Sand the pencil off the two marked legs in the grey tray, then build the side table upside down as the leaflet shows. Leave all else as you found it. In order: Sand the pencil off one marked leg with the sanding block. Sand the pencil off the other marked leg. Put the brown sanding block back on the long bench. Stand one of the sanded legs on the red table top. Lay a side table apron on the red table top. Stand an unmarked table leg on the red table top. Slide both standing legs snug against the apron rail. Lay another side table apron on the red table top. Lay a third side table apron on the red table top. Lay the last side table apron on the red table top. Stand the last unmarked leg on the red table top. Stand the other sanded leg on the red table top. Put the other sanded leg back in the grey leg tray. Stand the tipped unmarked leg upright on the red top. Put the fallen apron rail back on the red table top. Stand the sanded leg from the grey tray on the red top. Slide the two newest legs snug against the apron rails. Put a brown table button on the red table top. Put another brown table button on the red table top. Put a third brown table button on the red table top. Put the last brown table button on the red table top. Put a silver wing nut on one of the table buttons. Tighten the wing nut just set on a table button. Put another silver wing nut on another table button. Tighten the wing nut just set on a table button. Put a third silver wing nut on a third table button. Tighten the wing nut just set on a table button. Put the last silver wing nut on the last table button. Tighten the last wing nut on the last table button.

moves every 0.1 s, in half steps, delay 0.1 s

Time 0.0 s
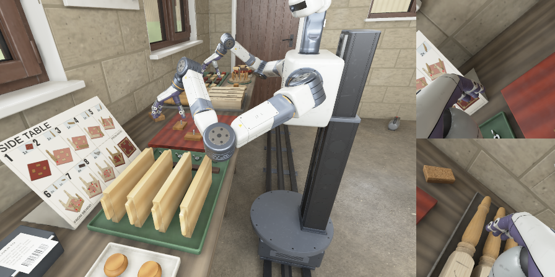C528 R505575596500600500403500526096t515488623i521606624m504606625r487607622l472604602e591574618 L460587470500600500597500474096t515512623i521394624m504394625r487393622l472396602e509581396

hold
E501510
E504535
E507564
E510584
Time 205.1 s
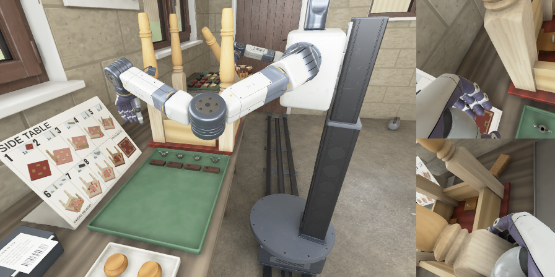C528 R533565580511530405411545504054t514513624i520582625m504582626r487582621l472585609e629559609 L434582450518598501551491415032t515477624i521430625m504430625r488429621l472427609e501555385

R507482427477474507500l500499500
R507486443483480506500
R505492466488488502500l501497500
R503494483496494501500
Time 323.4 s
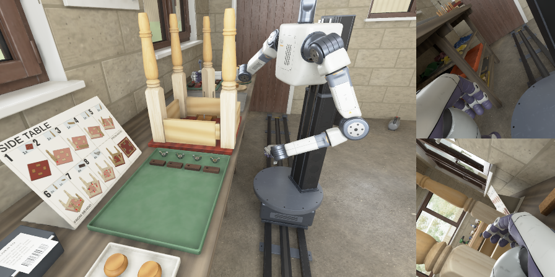C528 R492577622548475416413500450074t515502625i521591626m504591626r488592622l473593608e568585652 L593680518508594532498533406034t515478624i521428626m504429625r487428622l473426609e652603460

hold
hold
hold
hold
R496498491500490500500t500497500i500503500m500503500r500503500l500503499
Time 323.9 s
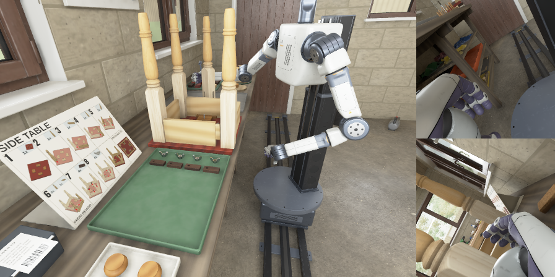C528 R492578623548474416413500450074t515502625i521591626m504591626r488592622l473593608e568585652 L593680518508594532498533406034t515478624i521428626m504429625r487428622l473426609e652603460

R497496482500482500500
R494494470500472500500
R497494465500468500500
R505490459500470500500
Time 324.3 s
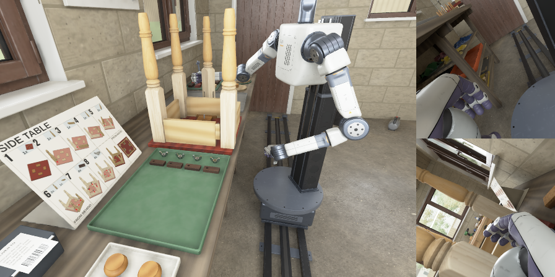C528 R492577620556474421419500442080t515499625i521594626m504594626r488595622l473596607e563584649 L593680518508594532498533406034t515478624i521428626m504429625r487428622l473426609e652603460

R517488457501478502500
R532486455501488502500e524516506
R539484458
R539486463
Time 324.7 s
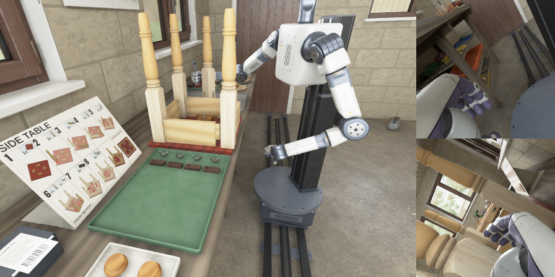C528 R495575612568475431429500430080t515499625i521594626m504594626r488595622l473596607e560584646 L593680518508594532498533406034t515478624i521428626m504429625r487428622l473426609e652603460

R531488470
R517494483
R506496493
hold
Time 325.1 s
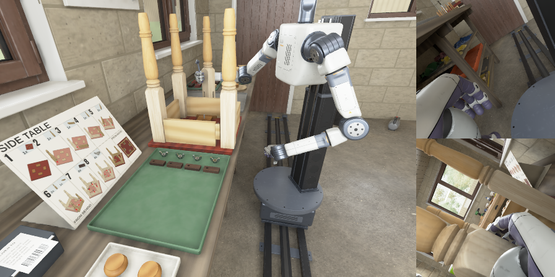C528 R501573606568475431429500430080t515499625i521594626m504594626r488595622l473596607e567587648 L593680518508594533498533406034t515478624i521428626m504429625r487428622l473426609e652603460

Rt500505500i500497500m500494500r500495500
Rt500511500i500490500m500488500r500489500
Rt500511500m500488500r500489500
Rt500510500i500491500m500488500r500489500
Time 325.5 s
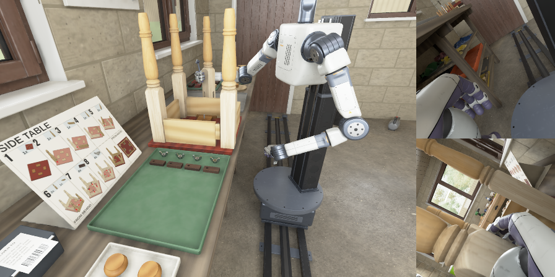C528 R501573606568475431429500430071t515504625i521590626m504588626r488590622l473596607e567587648 L593680518508594533498533406034t515478624i521428626m504429625r487428622l473426609e652603460

Rt500510500i500491500m500495500r500489500
Rt500497500i500490500m500500499r500495500
Rt501513499i500496499m500496499r500498499l500499500
Rt502531495i500490498m500492498r500497499
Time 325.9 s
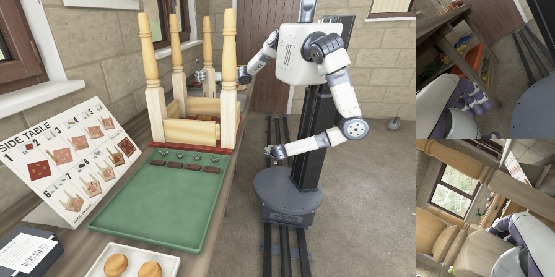C528 R501573606568474431429500430058t515507625i521579626m504581625r487580622l473596607e567587648 L593680518508594533498533406034t515478624i521428626m504429625r487428622l473426609e652603460

R502498499t504545489i500485497m500489498r500495499
R500484500t503541489i499483497r500495499l500491503
R500468500t503542488i499479496m501484497
R500450500r501494499
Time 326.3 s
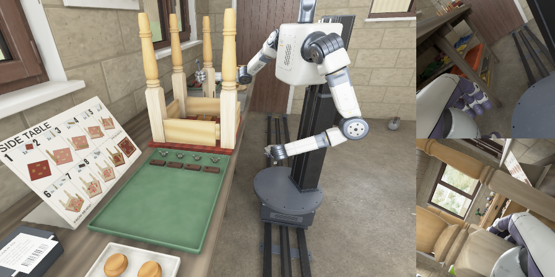C528 R501572606568474431429500430054t514512624i520581625m503581625r487581622l473591608e568587649 L593680518508594532498533406034t515478624i521428626m504429625r487428622l473426609e652603460

R502442499i500478496m501483496l500498501
R502446499
R502458499t504540489i501479497m501484497l500501500
Rt503539490i501481497m501485497
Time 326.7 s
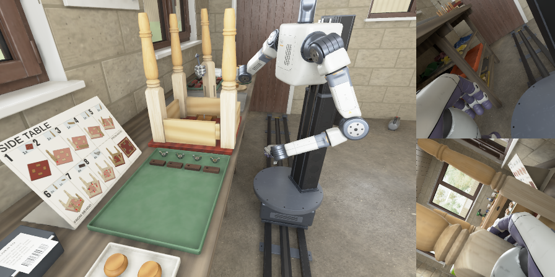C528 R502562606568475431429500430054t515512625i520581625m503580625r487580621l472588609e567586650 L593680518508594532498533406034t515478624i521428626m504429625r487428622l473426609e652603460

R500490500t502537490m501486497r500495500l500501500
Rt501536491i500483497m501487497r500496500
R502496499t501534492
Ri500484498
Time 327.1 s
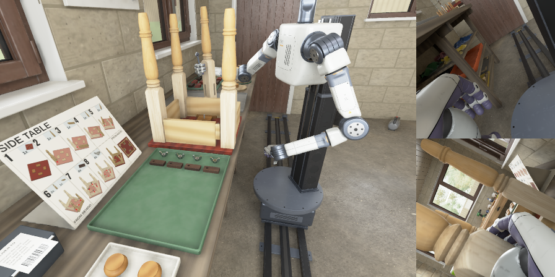C528 R501560606568475431429500430054t515511625i520580625m503580625r487580622l472590609e567585651 L593680518508594532498533406034t515478624i521428626m504429625r487428622l473426609e652603460

R500486500502500499500t502534492i500485498m501488497l501500500
R496464501507500501500
R495440509513502506500
R498420516518506508500t502536491i500484497m501487497
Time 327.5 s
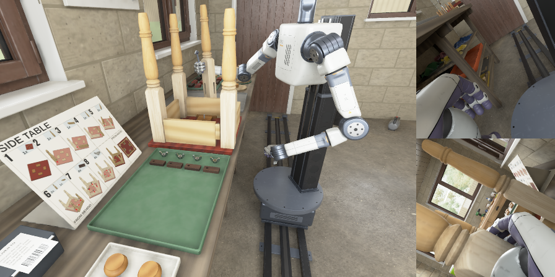C528 R501557606568477431429501430054t515511624i520580625m503580625r487580622l473590609e567584651 L593680518508594532498533405034t515478624i521428626m504429625r487428622l473426609e652603460

R502422521520510507500
R508436520516510507500t503537491i500483497l500499500
R510460515509508505500
R507480508503504503500
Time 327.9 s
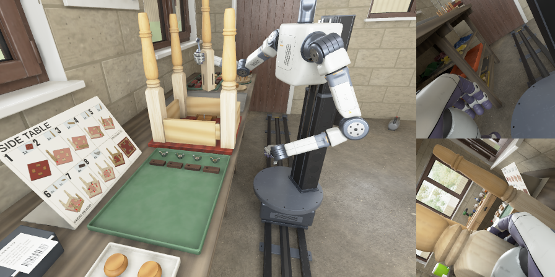C528 R501544610565488425425506434054t514511624i520580625m503580625r487580622l473590609e566577658 L593680518508594532498533406034t515478624i521428626m504429625r487428622l473426609e652603460

Rl500497501
hold
hold
B501503498
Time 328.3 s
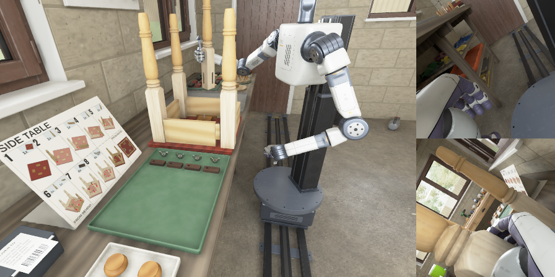C528 R502543610564489424424506435054t514511624i520580625m503580625r487581622l473588610e567576659 L593680518508594532498533406034t515478624i521428626m504429625r487428622l473426609e652603460

Ri501483498l500501500 B503509494
B507518488
B512529482
B515539476
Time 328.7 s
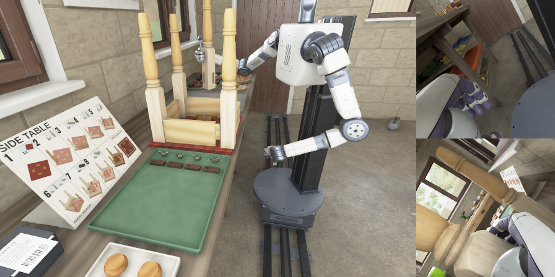C528 R502543609562489423423505437054t514511624i521580625m503580625r487580622l472590609e568576657 L591680514508594532496532405034t515478624i521428626m504429625r487428622l473426609e650603456

B518547470
B519553466
B519559463
B519563461
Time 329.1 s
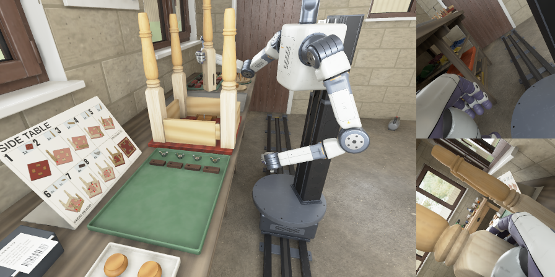C528 R503543598555489417417506444054t514511624i521580625m503580625r487580622l472590609e573576642 L583680496511594531487533406034t515478624i521428626m504429625r487428622l473426609e638603435

B518566459
B516568458
B514566460
B511564461
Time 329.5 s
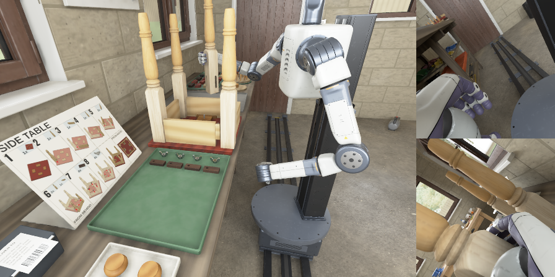C528 R506543584545489411411506455054t514511624i521580625m503580625r487580622l472590609e580576619 L573680473515594530476533409034t515478624i521428626m504429625r487428622l473426609e620603406

B508559464
B506552468
B504545473
B502536478
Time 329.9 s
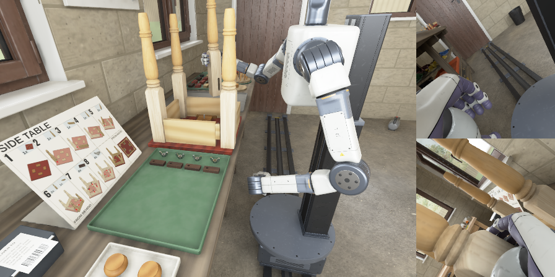C528 R510543571535489407407506464054t514511624i521580625m503580625r487580622l472590609e587576598 L566680454518594528467533411034t515478624i521428626m504429625r487428622l473426609e604603382

B501526484
B501515491
hold
hold
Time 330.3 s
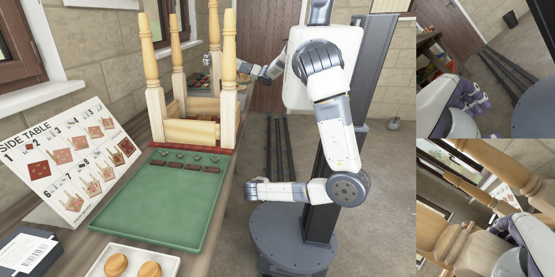C528 R512543565531489406405506468054t514511624i521580625m503580625r487580622l472590609e591576587 L562680446519594528463533413034t515478624i521428626m504429625r487428622l473426609e597603370

hold
hold
R500496497
hold
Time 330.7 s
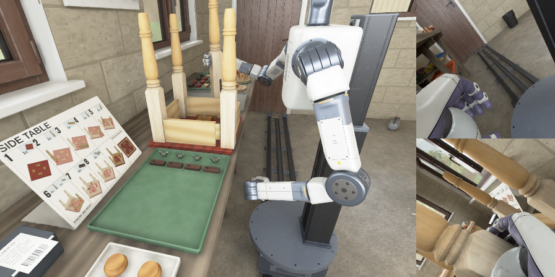C528 R512543566532489406406505468054t514511624i521580625m503580625r487580622l472590609e591576587 L563680447519594527463533413034t515478624i521428626m504429625r487428622l473426609e597603371

hold
hold
R520484503503508503500
R541472505506516503500
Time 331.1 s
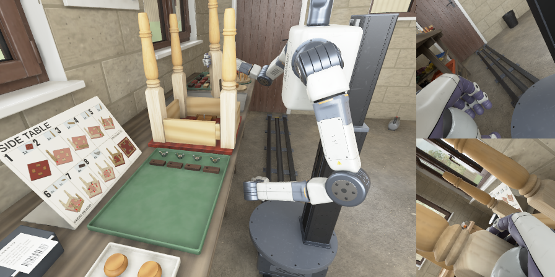C528 R512543566531489406405505468054t514511624i521580625m503580625r487580622l472590609e590576587 L563680446519594527463533413034t515478624i521428626m504429625r487428622l473426609e597603370

R571472502506526506500
R588488491501532507500
R594512480497534508500
R591530471493536507500
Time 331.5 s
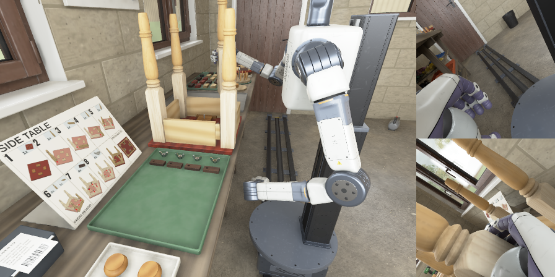C528 R525540565514492401401502485054t515511624i521580625m504580625r487580622l472590609e608577588 L563680446519594527463533413034t515478624i521428626m504429625r487428622l473426609e597603370

R584548467490534507500
R579560461487534507500
R568572458487532507500
R556574455486530505500
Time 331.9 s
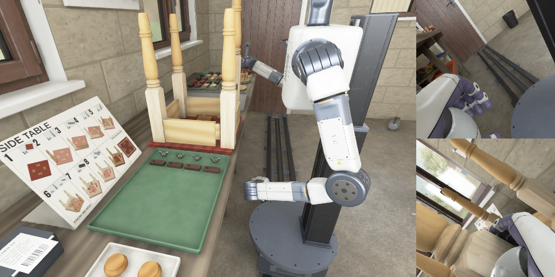C528 R540550559491486401400498509054t515511624i521580625m504580625r487580622l472590609e631590570 L563680446519594527464533413034t515478624i521428626m504429625r487428622l473426609e597603370

R539560463489524503500
R525542474493516501500
R512522489
R504508496499502501500
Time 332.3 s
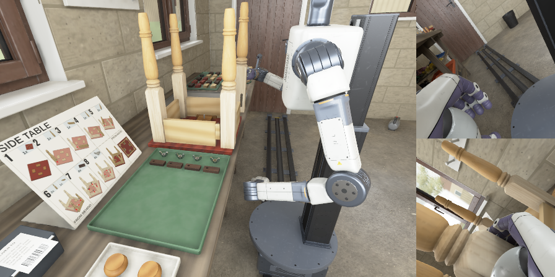C528 R546561553477479405403497524054t515511624i521580625m504580625r487580622l472590609e644598548 L563680446519594527463533413034t515478624i521428626m504429625r487428622l473426609e597603370

hold
hold
hold
hold
R490508487501500499500
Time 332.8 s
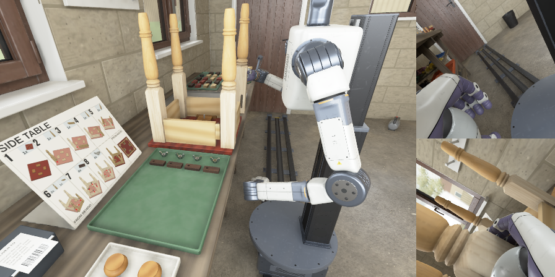C528 R546562553477478405403497525054t515511624i521580625m504580625r487580622l472590609e645599546 L563680446519594527463533413034t515478624i521428626m504429625r487428622l473426609e597603370

R482518475
R477524467502500496500
R480524470
R486522480
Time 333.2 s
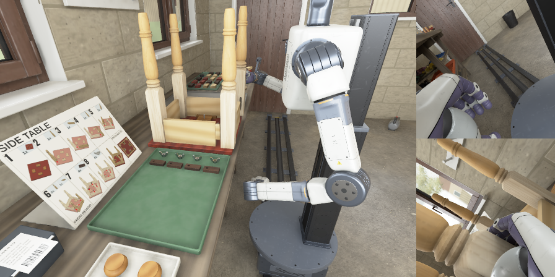C528 R544565549476479405403498525054t515511624i521580625m504580625r487580622l472590609e644600544 L563680446519594527463533413034t515478624i521428626m504429625r487428622l473426609e597603370

R493518490
hold
hold
R501498499
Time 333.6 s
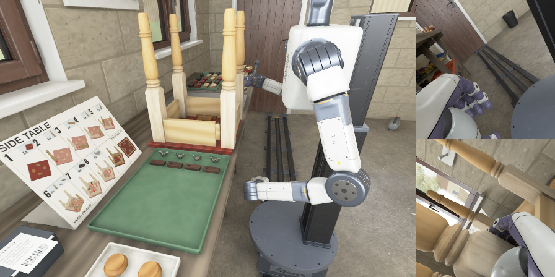C528 R542569547476479405403498525054t515511624i521580625m504580625r487580622l472590609e643601542 L563680446519594527463533413034t515478624i521428626m504429625r487428622l473426609e597603370

hold
Rt503536492i499484498l501499500
R500498497
R499498496
R497498491
R499498490
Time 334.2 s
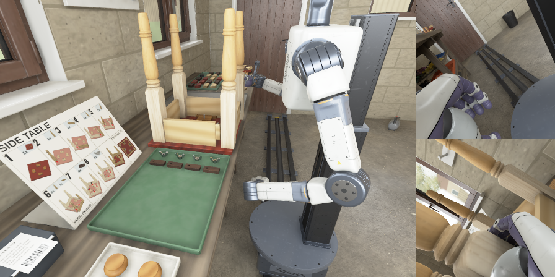C528 R541569546476480405403498525054t516511625i520580625m503580625r487580622l473589609e644601542 L563680446519594527463533413034t515478624i521428626m504429625r487428622l473426609e597603370

R497498489
R497500489
R497500489
R499500493t500537491i501484498m501487496r500496499l499502500
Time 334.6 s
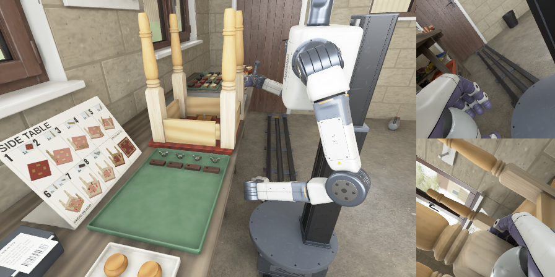C528 R541569545476480405403498525054t516511625i520580625m503579625r487579622l474588609e643601542 L563680446519594527463533413034t515478624i521428626m504429625r487428622l473426609e597603370

hold
hold
Ri500483497r500496500l499499500
R500498500
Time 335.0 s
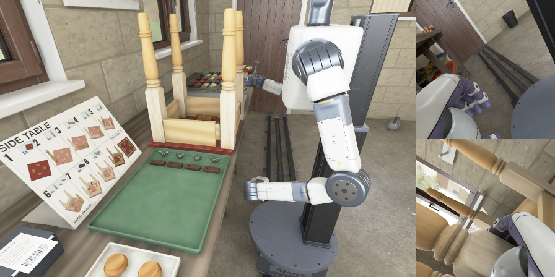C528 R541569544476480405403498524054t516511625i521580626m504580625r487580621l473590609e644601541 L563680446519594527463533413034t515478624i521428626m504429625r487428622l473426609e597603370

R500496503t500538491l500497501
R501494504
R501494507499502501500
R503496506497502506500
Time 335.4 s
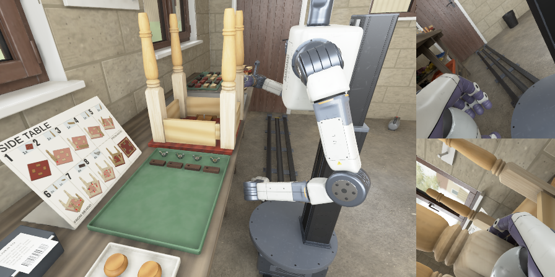C528 R541569544476480405403499525054t515511624i520580625m504580625r487580622l472588610e644601542 L563680446519594527463533413034t515478624i521428626m504429625r487428622l473426609e597603370

R504498504497502506500
R503500503497502506500
hold
hold
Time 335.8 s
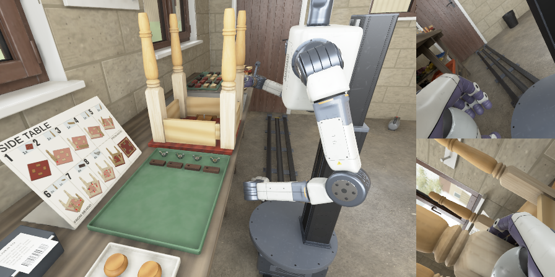C528 R541569546475477406404496526054t514511624i520580625m504580625r487580622l472588610e643602540 L563680446519594527463533413034t515478624i521428626m504429625r487428622l473426609e597603370

R501498499m501486497l499500500
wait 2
R500496500
R500494500499498499500
R500494500500498497500
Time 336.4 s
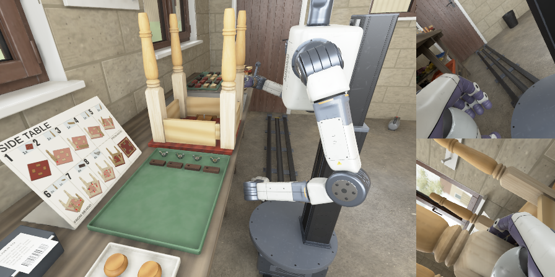C528 R542568546475477406404496526054t514511624i520580625m504580625r487580622l472588609e643602540 L563680446519594527463533413034t515478624i521428626m504429625r487428622l473426609e597603370

R500496500502498496500
hold
hold
hold
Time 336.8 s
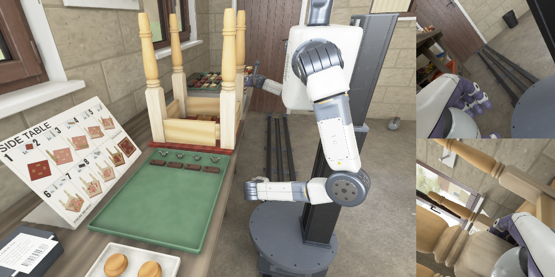C528 R541568546476478406403498525054t513511624i520580625m504580625r487580622l471588609e643601541 L563680446519594527463533413034t515478624i521428626m504429625r487428622l473426609e597603370

R500496497499500499500
R500496494500502497500
Rt504538491i500484498m501486496l501499500
hold
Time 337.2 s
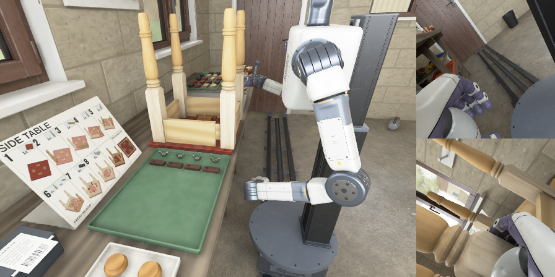C528 R541568545475478406403499526054t513511624i520580625m504580625r487580622l471588609e644601541 L563680446519594527463533413034t515478624i521428626m504429625r487428622l473426609e597603370

hold
R499498496
R499500493
R499498490
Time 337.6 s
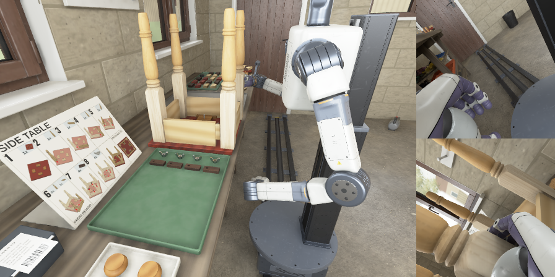C528 R541568545475478406403499526054t514511624i520580625m504580625r487580622l472588609e644601541 L563680446519594527463533413034t515478624i521428626m504429625r487428622l473426609e597603370

R499498490
R499498490
R499498493
R500496494
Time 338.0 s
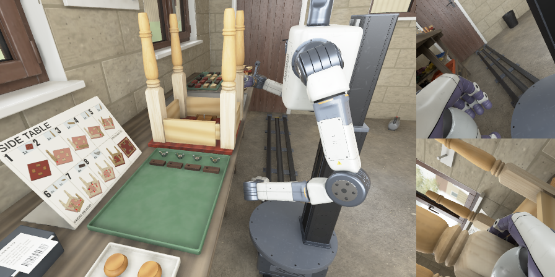C528 R541568544475478406403499526054t514511624i520580625m504580625r487580622l472588609e644601540 L563680446519594527463533413034t515478624i521428626m504429625r487428622l473426609e597603370

R500496497t505538491i501483498l499499500
hold
hold
R500498497497500500500
hold
